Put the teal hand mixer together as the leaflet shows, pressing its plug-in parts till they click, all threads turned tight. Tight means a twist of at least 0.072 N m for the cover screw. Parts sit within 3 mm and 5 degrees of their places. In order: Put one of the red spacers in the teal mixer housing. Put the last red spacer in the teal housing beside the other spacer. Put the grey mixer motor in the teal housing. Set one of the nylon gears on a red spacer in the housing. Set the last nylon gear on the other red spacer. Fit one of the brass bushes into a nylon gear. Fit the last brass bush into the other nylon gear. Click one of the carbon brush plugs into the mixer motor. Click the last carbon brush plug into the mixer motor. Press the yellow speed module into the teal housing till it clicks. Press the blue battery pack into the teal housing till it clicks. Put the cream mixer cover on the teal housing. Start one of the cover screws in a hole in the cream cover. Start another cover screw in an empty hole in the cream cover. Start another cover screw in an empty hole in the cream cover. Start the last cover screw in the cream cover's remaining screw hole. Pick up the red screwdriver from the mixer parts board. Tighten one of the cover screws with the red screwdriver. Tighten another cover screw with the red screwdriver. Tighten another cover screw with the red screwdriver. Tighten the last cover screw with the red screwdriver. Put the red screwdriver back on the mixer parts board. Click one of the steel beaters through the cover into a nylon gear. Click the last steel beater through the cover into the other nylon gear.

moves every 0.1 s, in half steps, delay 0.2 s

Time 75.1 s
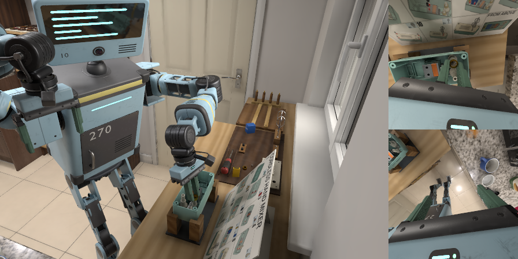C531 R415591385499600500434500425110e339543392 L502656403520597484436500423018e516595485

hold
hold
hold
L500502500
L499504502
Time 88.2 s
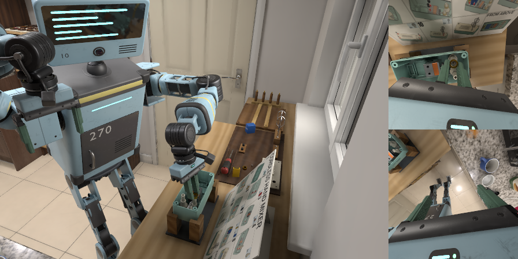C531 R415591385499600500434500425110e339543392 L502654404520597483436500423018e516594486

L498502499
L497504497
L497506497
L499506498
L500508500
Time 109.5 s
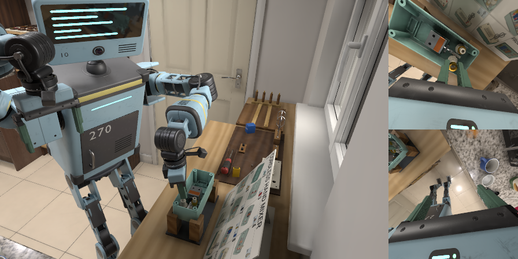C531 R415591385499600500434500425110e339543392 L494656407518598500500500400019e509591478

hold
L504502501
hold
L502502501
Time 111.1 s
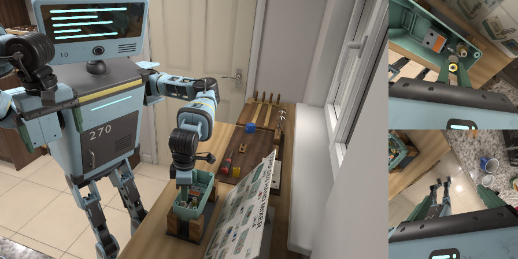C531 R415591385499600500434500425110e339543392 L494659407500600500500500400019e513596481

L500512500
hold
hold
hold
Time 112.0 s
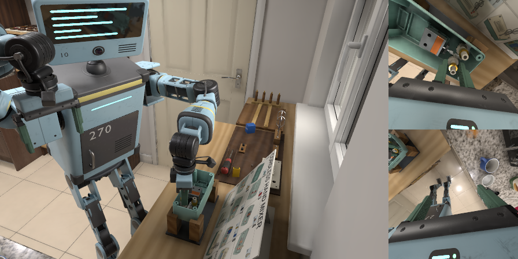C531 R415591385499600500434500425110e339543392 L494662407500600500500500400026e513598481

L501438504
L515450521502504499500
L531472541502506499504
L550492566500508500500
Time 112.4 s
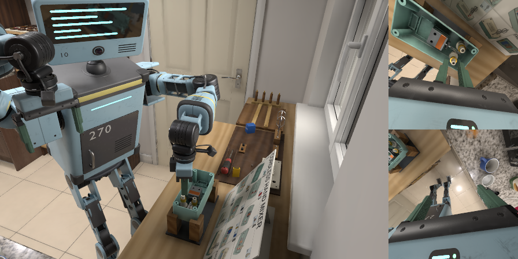C531 R415591385499600500434500425110e339543392 L494650407500600500500500400024e513593482

L562506586500512500500
L567516595500512500500
L567520595501512502500
L567522595501512502500e536508598
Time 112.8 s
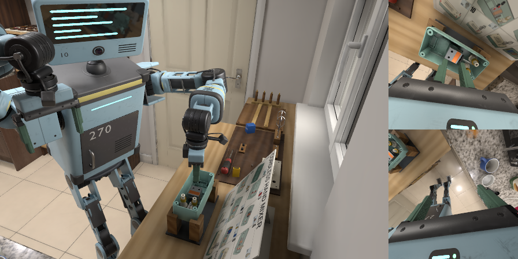C531 R415591385499600500434500425110e339543392 L506649423501600500492500400028e521591496

L566526593502512499500
L566526593502512499500
L567528595500512500500
L569530594500512500500
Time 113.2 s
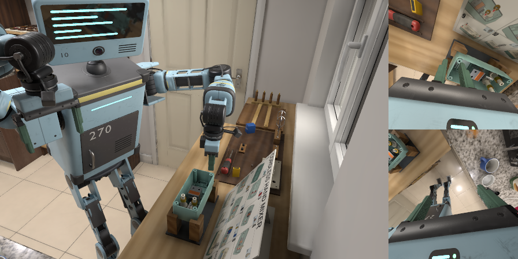C531 R415591385499600500434500425110e339543392 L520654444501600500483500401028e529593517

L566532593500514500500
L565532591502514501500
L566532593502512499500e492514582
L566532593500512500500e487512579
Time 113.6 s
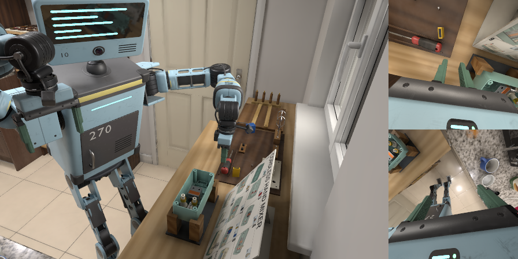C531 R415591385499600500434500425110e339543392 L534661464500600499473499404028e531599539

L565532591500512500500e484516576
L566534593500512500500e481516568
L564538591500512500500
L562536588500512500500
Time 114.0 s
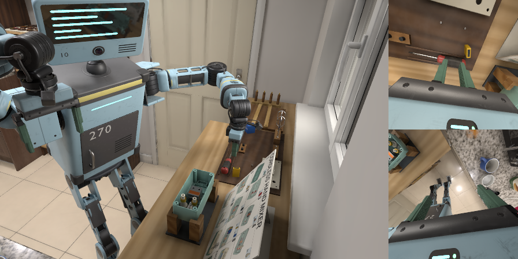C531 R415591385499600500434500425110e339543392 L549668485500600500465500406028e529602557

L559538582502510499500
L547532563500508500500
L532524543500506500500
L515514523
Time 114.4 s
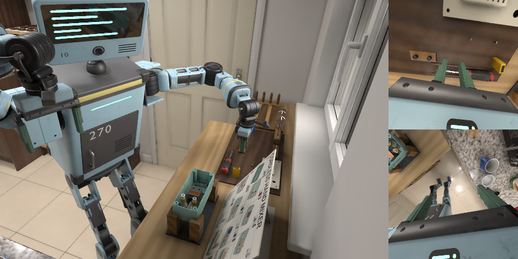C531 R415591385499600500434500425110e339543392 L562676503500600500457500410028e524606568

hold
L500500500
hold
B500500502
B500500511
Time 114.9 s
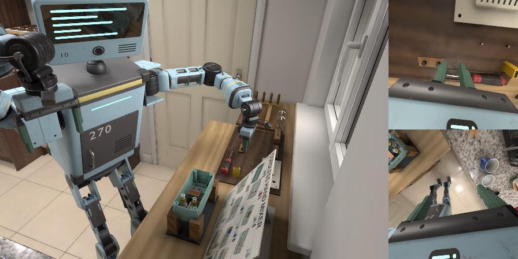C531 R415591385499600500434500425110e339543392 L565679508500600500455500411028e523607571

B499501528
B499501541
B499501544
B499501534
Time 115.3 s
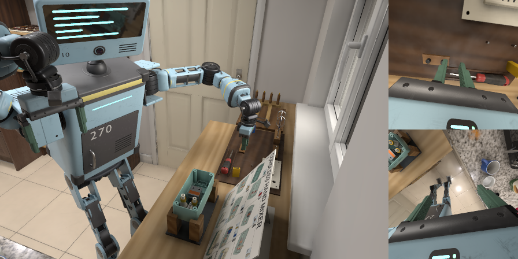C531 R419591385499600500437500422110e343543390 L564679514500600500459500409028e520607575

B499500516
hold
hold
hold
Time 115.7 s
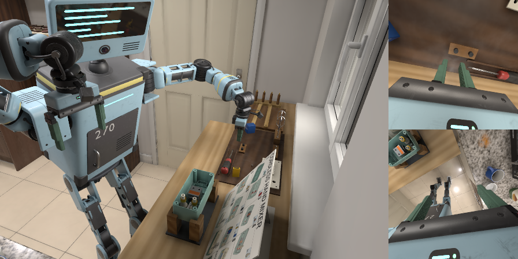C531 R430591389499600500445500416110e354543385 L561679531500600500468500405028e511607588

hold
hold
hold
hold
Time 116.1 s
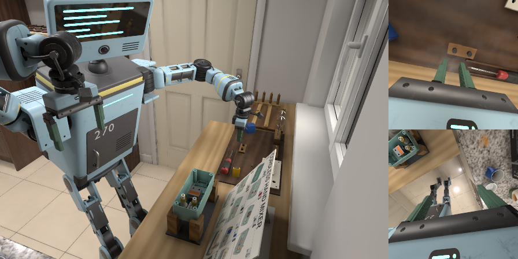C531 R429591388499600500445500417110e353543385 L561679530500600500468500405028e511607587

L517514495
L533528490
L531530491
L519524494
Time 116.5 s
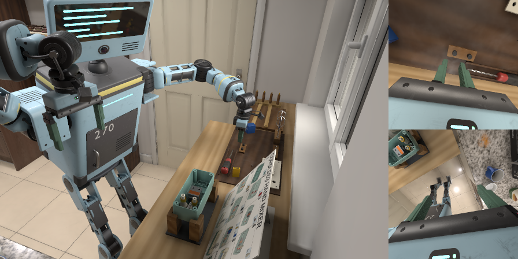C531 R429591388499600500445500417110e353543385 L563681530500600500468500405028e512607586

L508520500
L502516499
L500510500
hold
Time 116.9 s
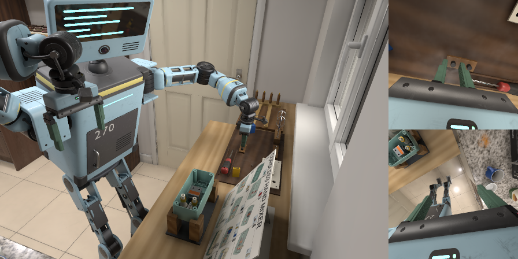C531 R429591388499600500445500417110e353543385 L567686529500600500468500405028e515609581

hold
L500500500500500500472
hold
hold
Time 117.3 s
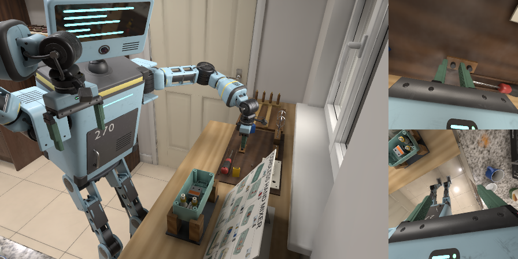C531 R429591388499600500445500417110e353543385 L567687528500600500468500405028e515610581

hold
hold
hold
L499484498
L496468493
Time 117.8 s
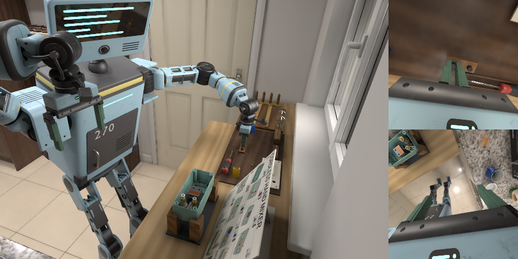C531 R429591388499600500445500417110e353543385 L567687529500600500468500405010e515610581

L485462473
L472462448
L458460425
L450458411e517480466
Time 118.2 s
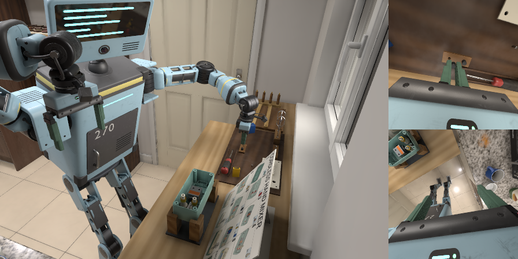C531 R429591389499600500445500417110e353543385 L565680524500600500468500405010e515608581

L447456403
L445458404
L444462404
L445460404
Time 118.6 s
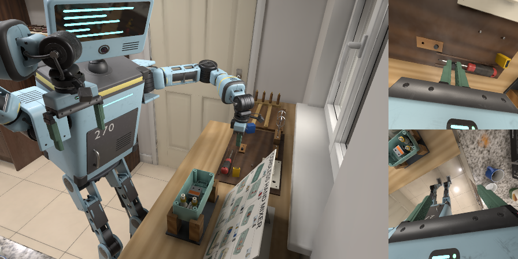C531 R429591388499600500445500417110e353543385 L554671505500600500468500405010e518604574

L445462402e520478427
L444464400500502500500e517474419
L444466400
L444466400
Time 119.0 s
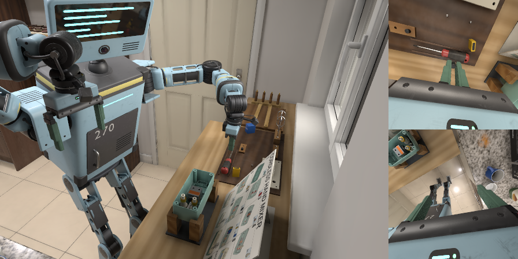C531 R429591388499600500445500417110e353543385 L542663483500600500468500405010e523601560

L444468400
L445470402
L444472400
L442476399e482480401
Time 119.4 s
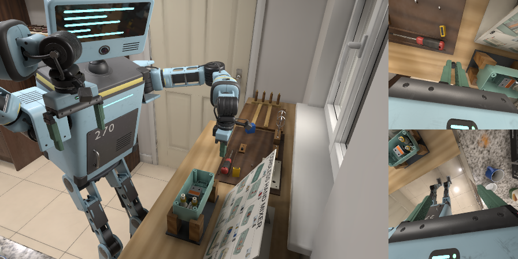C531 R429591388499600500445500417110e353543385 L530655461500600500467500406010e525597541

L442480399
L444484398
L445494402
L447506409499502498500
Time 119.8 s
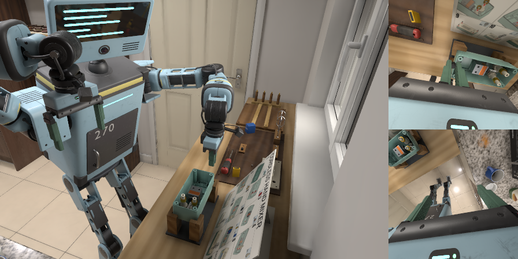C531 R429591388499600500445500417110e353543385 L517650439500600501467500406010e522593519

L463520434
L480530462
L493522485
L499508498498500501500
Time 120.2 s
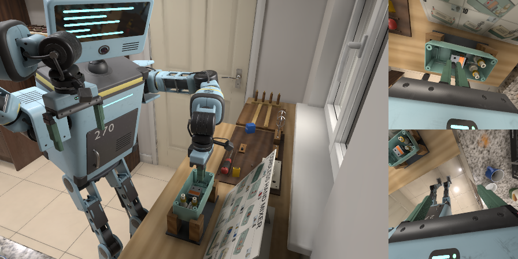C531 R429591388499600500445500417110e353543385 L508652422500600501466501406010e514594499

hold
hold
L497502503
L496506507
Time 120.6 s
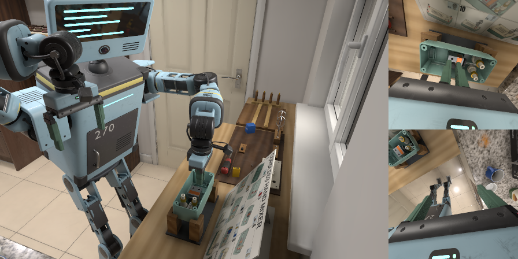C531 R429591388499600500445500417110e353543385 L507654421500600500466500406010e513596498

L498522507
L499534502
L498530501
L500518500
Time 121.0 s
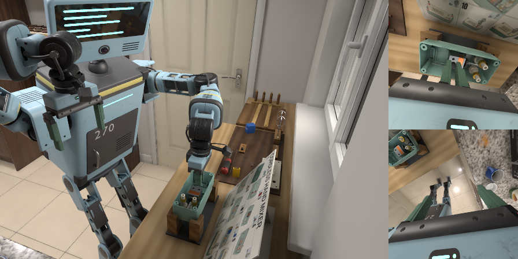C531 R429591388499600500445500417110e353543385 L507656422500600500466500406010e514597499

L500514500
L500512500
hold
hold
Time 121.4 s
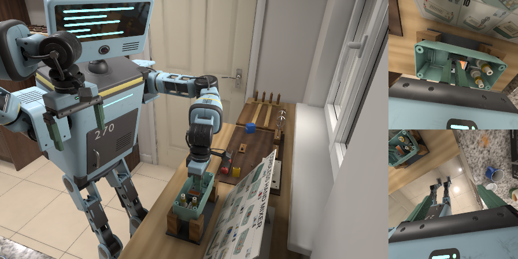C531 R429591388499600500445500417110e353543385 L507662422500600500466500406010e514600498

L500500500
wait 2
L500508500
L500516500
L500518500
L500524500
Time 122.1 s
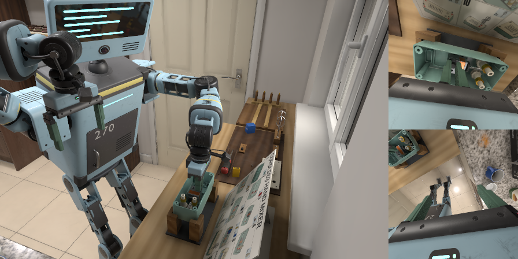C531 R429591388499600500445500417110e353543385 L507663422500600500466500406010e514600498

L500526500
hold
hold
hold
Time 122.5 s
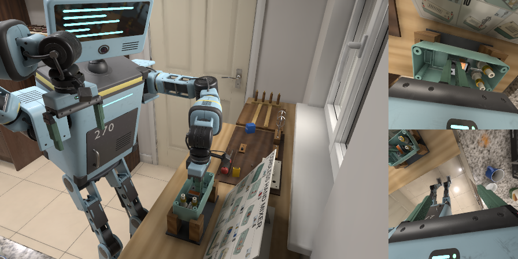C531 R429591389499600500445500417110e353543385 L507664422500600499466500406011e514601498

L500512500
L500506500
L500500500
L500494500
L500492500
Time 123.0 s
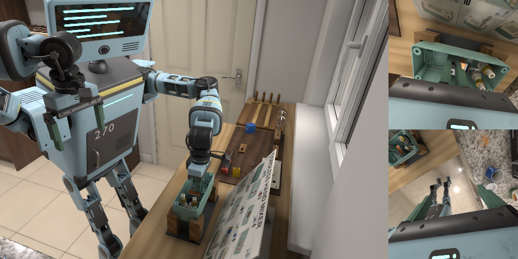C531 R429591388499600500445500417110e353543385 L507664422500600500466500406010e514601498

hold
hold
hold
L500502500
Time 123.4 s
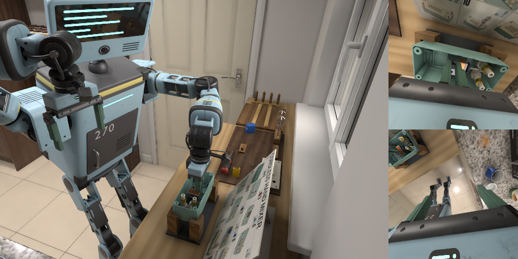C531 R429591388499600500445500417110e353543385 L507663422500600500466500406010e514601498

L500504500500500500510
L500502500500500500507
hold
hold
L500500500
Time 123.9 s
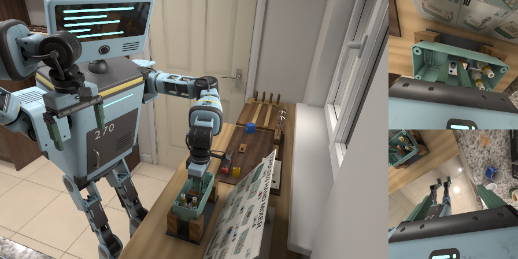C531 R429591388499600500445500417110e353543385 L507664422500600500466500406017e514601498

L498484501
L501466504
L509450516
L517446535501500502511
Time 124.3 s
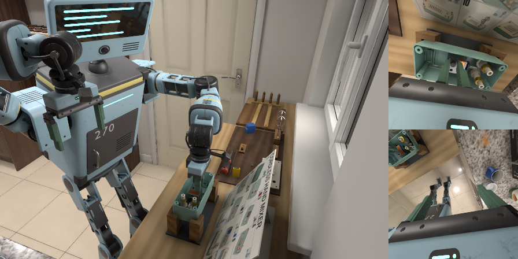C531 R429591388499600500445500417110e353543385 L507661422500600500466500406017e514600498

L534460563
L549484592
L555502604e536492604
L556512606
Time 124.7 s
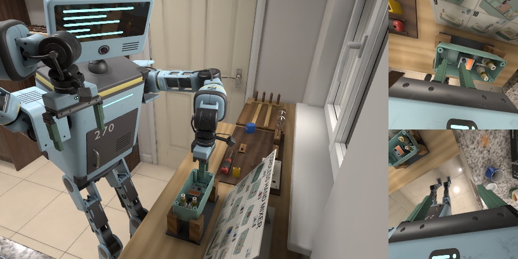C531 R429591388499600500445500417110e353543385 L512652432500600500466500406028e518595507

L556520606
L556528606502498499500
L555530604
L554532603
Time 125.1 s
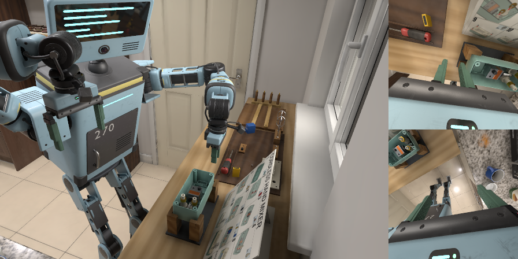C531 R429591388499600500445500417110e353543385 L524655456500600500466500406028e524595530

L554534603
L554536603e488516591
L554536603e484514584
L554538603e480516579
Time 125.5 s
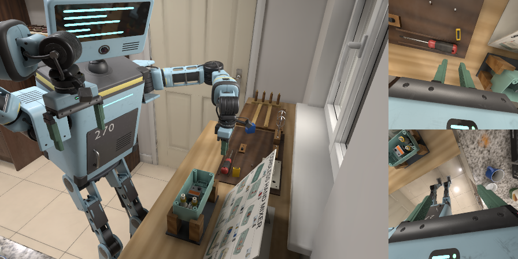C531 R429591388499600500445500417110e353543385 L536662479500600500467500406028e524600552

L552542601501498502500
L552542601
L553544599
L549542592
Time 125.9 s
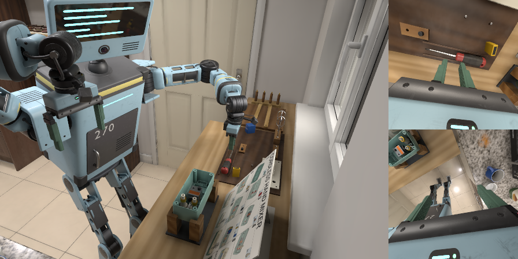C531 R429591388499600500445500417110e353543385 L548671501499600500468500405028e520603570

L537538572
L525530549
L513516523
hold
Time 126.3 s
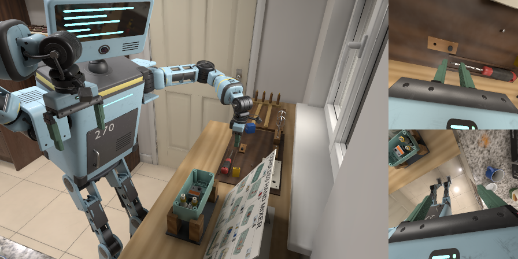C531 R429591388499600500445500417110e353543385 L557679519499600500468500405028e515607581

L500500500
hold
L504502499
L519512494499500498500
L534522488
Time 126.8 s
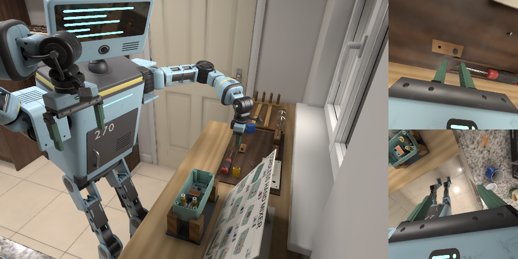C531 R429591388499600500445500417110e353543385 L558681521500600500468500405028e514608582

L528528489e515502473
L515526495
L506514498
hold
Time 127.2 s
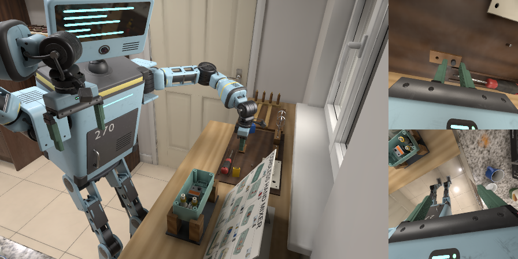C531 R430591388499600500445500417110e353543385 L563686519500600500468500405028e517609577

hold
L500500500500500500472
hold
hold
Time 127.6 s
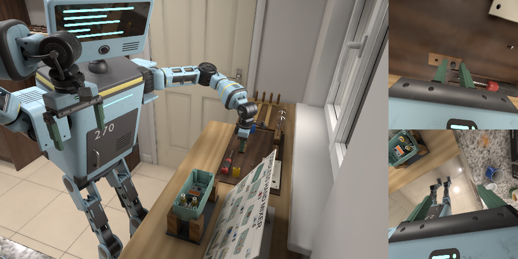C531 R429591388499600500445500417110e353543385 L564687519500600500468500405026e517609577

hold
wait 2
L499484498
L496468493
L483460472
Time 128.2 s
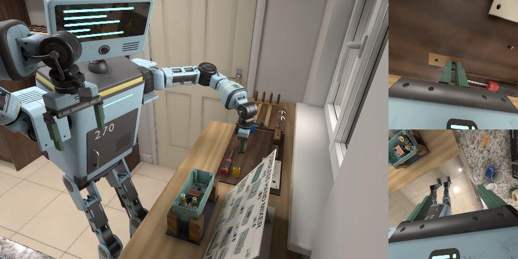C531 R429591388499600500445500417110e353543385 L564687519500600500468500405010e517609577

L465460448
L450456425
L441452411
L438454406e520478448
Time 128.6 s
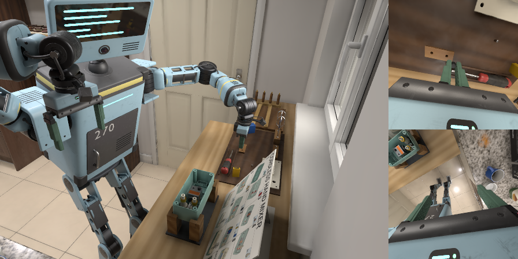C531 R429591389499600500445500417110e353543385 L560679513500600500468500405010e518607576

L437456404e519476440
L438458406e517478434
L437458404500502500500
L437460404
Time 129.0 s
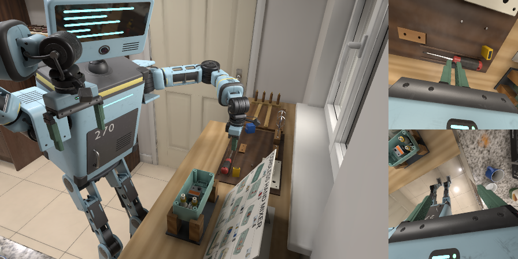C531 R429591388499600500445500417110e353543385 L547669493501600500468500405010e522603565

L437460402
L435462403
L435466403e499476406
L436468400e493474402
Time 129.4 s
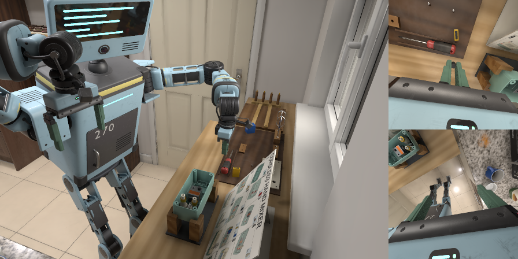C531 R429591388499600500445500417110e353543385 L533659472501600500467500406010e525598548

L436470400
L434474401
L434478401
L435490403
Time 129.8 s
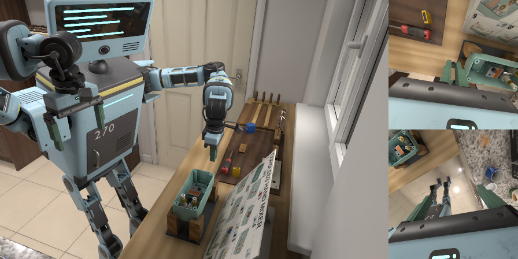C531 R429591388499600500445500417110e353543385 L519653450500600501467501406010e524594526

L438504408
L457520434
L476530461498502499500
L491522486
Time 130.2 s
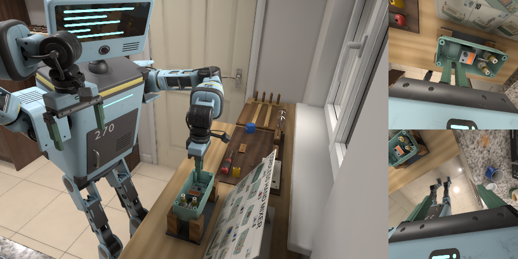C531 R429591388499600500445500417110e353543385 L505650429500600501467501406010e517593504

hold
hold
hold
L498522501502500501500
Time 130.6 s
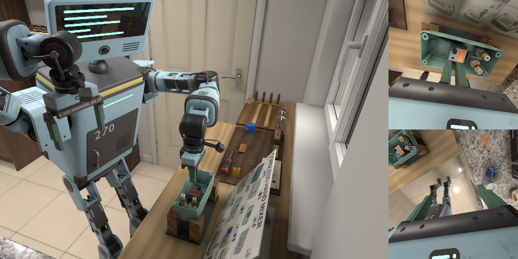C531 R429591388499600500445500417110e353543385 L502654424501600500466500406010e514595500

L499540502
L501536502
L500518500
L500512500
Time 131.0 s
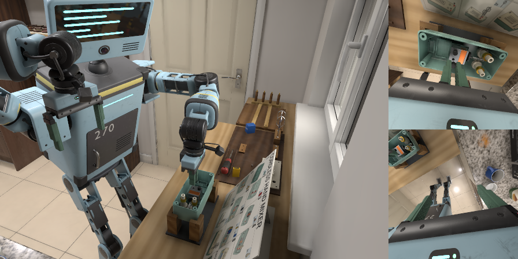C531 R429591388499600500445500417110e353543385 L501659424500600501466501406010e514598499

L498512501
hold
L500502500
hold
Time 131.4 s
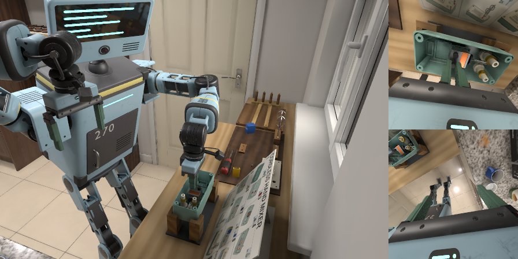C531 R429591388499600500445500417110e353543385 L501662424500600501466501406010e515599499

hold
L500508500
L500516500
L500520500
L500524500
